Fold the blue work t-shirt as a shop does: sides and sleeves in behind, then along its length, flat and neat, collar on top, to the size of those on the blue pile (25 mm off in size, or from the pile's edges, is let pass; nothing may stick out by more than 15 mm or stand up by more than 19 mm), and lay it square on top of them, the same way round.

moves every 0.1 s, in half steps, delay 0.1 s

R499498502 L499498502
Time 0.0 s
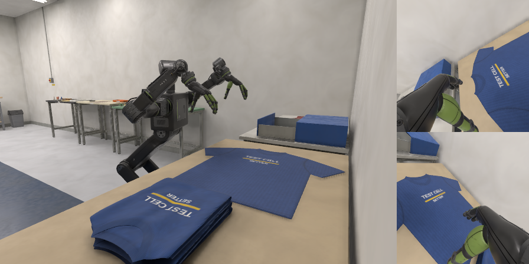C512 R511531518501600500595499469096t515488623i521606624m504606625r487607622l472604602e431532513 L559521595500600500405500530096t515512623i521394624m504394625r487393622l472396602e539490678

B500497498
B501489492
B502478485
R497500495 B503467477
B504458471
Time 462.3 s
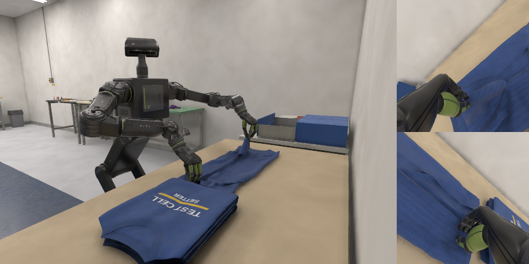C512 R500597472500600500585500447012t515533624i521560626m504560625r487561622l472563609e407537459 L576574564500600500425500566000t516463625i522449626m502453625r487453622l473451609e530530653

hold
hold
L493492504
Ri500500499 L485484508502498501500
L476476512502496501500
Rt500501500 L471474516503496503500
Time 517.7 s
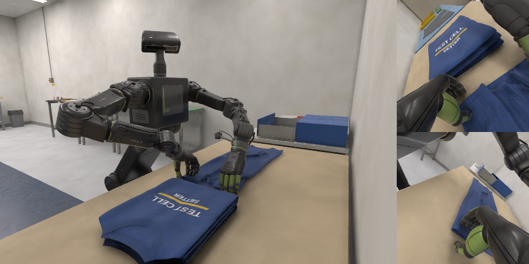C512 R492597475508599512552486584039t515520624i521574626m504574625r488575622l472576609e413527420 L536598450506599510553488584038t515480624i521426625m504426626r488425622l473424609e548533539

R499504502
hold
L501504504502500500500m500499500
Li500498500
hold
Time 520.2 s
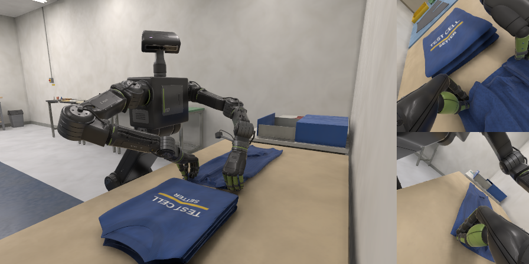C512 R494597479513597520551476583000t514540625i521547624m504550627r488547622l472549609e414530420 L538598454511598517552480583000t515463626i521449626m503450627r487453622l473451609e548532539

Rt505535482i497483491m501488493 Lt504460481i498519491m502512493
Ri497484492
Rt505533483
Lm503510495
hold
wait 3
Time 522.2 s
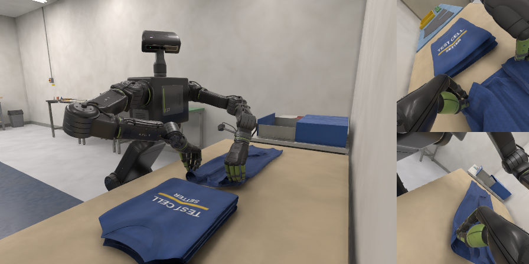C512 R496590482507599512552486584000t515542625i521547625m508551627r488547622l472549609e418528419 L539590457507599512552486584000t516459625i522446627m503454625r487453622l473451609e553530545

hold
R495506497 L497508497
R491516490 L494516491
R490520486501500498500 L489520488
R491516488 L489518488
R494508493 L495510495
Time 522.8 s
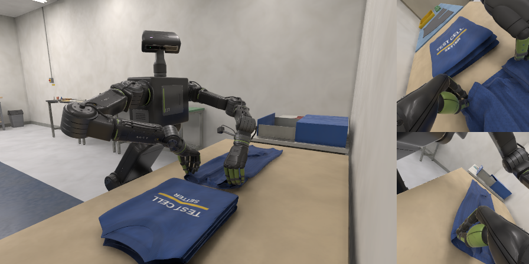C512 R494593479508599513552485584000t515542625i521547625m508551627r488547622l472549609e415528419 L538594454507599512552486584000t516459625i522446627m503454625r487453622l473451609e551532542

R498502500 L498502500
hold
hold
hold
hold
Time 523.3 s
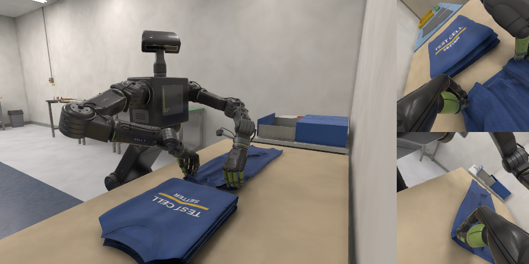C512 R494594478508599513552485584000t515542625i521547625m508551627r488547622l472549609e415528419 L538595454507599512552486584000t516459625i522446627m503454625r487453622l473451609e550533541

hold
Rt504528486i498488494m497489494r500503500l499502501 Lt502470485i498518492m502504496r500497500l499497500
Rt502507496i500504500m496503498r499514502l497512502 Lt500491495i499500499m501490501r499486502l498491502
Rt501482501i500524502m497522500r499526502l498524501 Lt499517499i500482499m501473501r499470502l498477502
Rt501474501i501528501m498526499r500525501l501527499 Lt499525501i500478499m500473501r499473500l501471499
Rt500471501i500521500m498521499r501515499l503519498 Lt499531500i500478498m501480499r501483498l502478498
Rt500485500i500513499m499511499r501507498 Lt500517500i500488499m501488499r501493498l501489498
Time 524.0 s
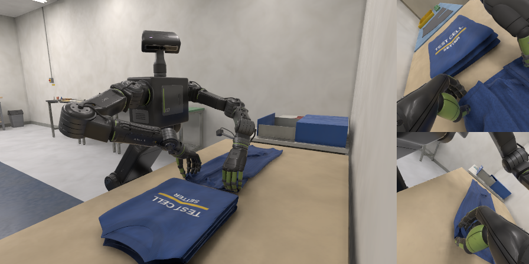C512 R494594478508599513552485584033t515524625i522571626m505573626r487573624l471575610e415528419 L538595454507599512552486584032t515475625i521428626m503428626r486425623l472425611e550533541

Rt500494499r500505498l501504499 Lt500506500i500496500m500494500l500496499
Rt500499500 Lm500497500
Lt500499500r500499500
hold
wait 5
L499496504498500500500
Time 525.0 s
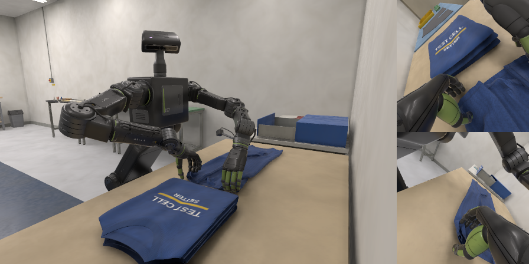C512 R494594478508599513552485584051t515514625i522580626m504580626r487580621l472582609e415528419 L538595454507599512552486584050t515485625i521420626m504420625r487420622l472418609e550533541

R500496502
R501496504499500502500 L500494502498500500500
R501496504 L499494502
R501496504e505492497 L499496504498500500500
R500496502 L499496502496500501500
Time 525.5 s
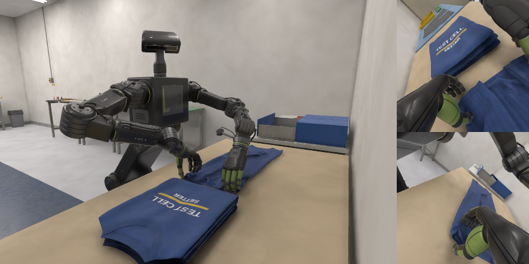C512 R494594478507599512552486584051t515514625i522580626m504580626r487580621l472582609e416528419 L538594454507599511552487584050t515485625i521420626m504420625r487420622l472418609e551533542

R500496502498500500500 L499494502
R499496502 L499494504499500502500
R499496504498500500500
R501496504 L499496504498500500500
R501496504498500500500 L501496504498500500500
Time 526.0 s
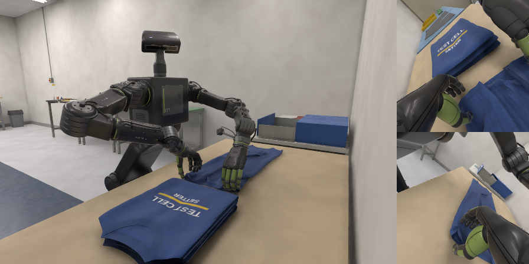C512 R494593478507599511552487584051t515514625i522580626m504580626r487580621l472582609e417527419 L538594454505599509553490584050t515485625i521420626m504420625r487420622l472418609e552533543

R500496502
hold
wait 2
R499504504 L499502502
R499508504498500500500 L499506502498500500500
R500510502 L499510502
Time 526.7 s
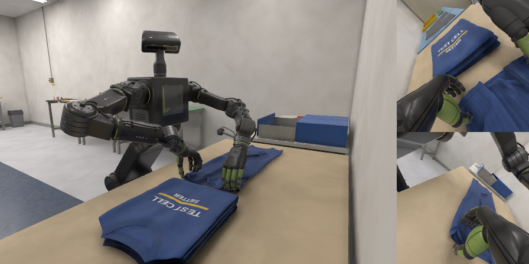C512 R494594479507599510552488584051t515514625i522580626m504580626r487580621l472582609e417527419 L538594454505600508553490584050t515485625i521420626m504420625r487420622l472418609e552534544

R500510502499500502500 L499510502
R499510504 L499508502498500500500
R499510504498500500500 L499508502
R499510502 L501508504
R499510502498500500500 L499508504
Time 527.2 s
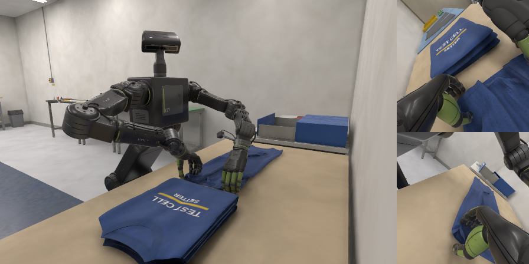C512 R494597478505599509553490584051t515514625i522580626m504580626r487580621l472582609e419528419 L538597454505600507553492585050t515485625i521420626m504420625r487420622l472418609e551536544

L499504502
hold
hold
hold
R499504502503500497500
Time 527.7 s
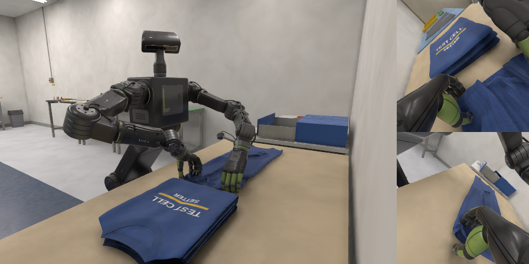C512 R494598478505600508553491584051t515514625i522580626m504580626r487580621l472582609e419529419 L538598454505600506553492585050t515486625i521421626m504420625r487420622l472418609e551536544

R498504500507500496500t500501499
R498506500 L499502504500500500500
hold
hold
R501504506498500500500t500505501i499495500m500495500r500495500l500494500 L501502506t500495500i500505500m500505500r500505500l500506500
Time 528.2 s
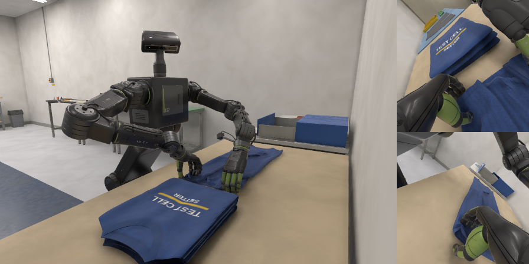C512 R494598478506599511553488584051t515514624i522580626m504580626r487580621l472582609e418529419 L538598454504600506553492585050t515486625i521421626m504420625r487420622l472418609e551537544

R502504510496500501500 L502504508
R502504510i500495500m500494500r500495500l500494500 L504504509t500495500m500505500r500505500l500506500e502496501
R502504510t500505500i500494500m500494500r500495500l500494500 L504504509t500496500i500505500m500505500r500506500l501506500e502494501
R502504510504500499500t500505500i500494500m500494500r500495500l500494500 L505502511t500496500i500506500m500505500r500506500l501506500
R502504510t500505500i500494500m500494500r500495500l500494500 L505502511504500499500t500496500i500506500m500505500r500506500l500506500
